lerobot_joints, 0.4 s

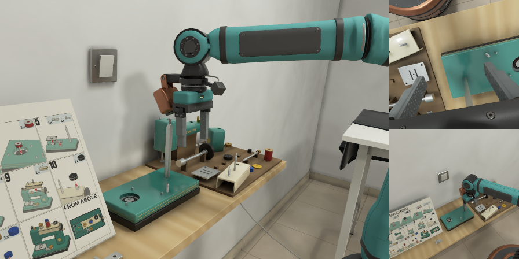R joints -28 -10 107 2 87 22, 481 234 165, -9 0 -100, -10 99 1, 88. Base. Camera -19 846 405, 61 -75 -27, -76 -65 7
{"j1.pos": -28.0, "j2.pos": -9.5, "j3.pos": 106.9, "j4.pos": 2.4, "j5.pos": 86.9, "j6.pos": 22.0, "grip.pos": 80, "forward.pos": 0.0, "left.pos": 0.0, "turn_left.pos": 0.0}

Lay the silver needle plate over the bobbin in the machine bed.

{"j1.pos": -16.3, "j2.pos": -13.1, "j3.pos": 113.7, "j4.pos": 0.2, "j5.pos": 80.6, "j6.pos": 10.5, "grip.pos": 80, "forward.pos": 0.0, "left.pos": 0.1, "turn_left.pos": 0.0}
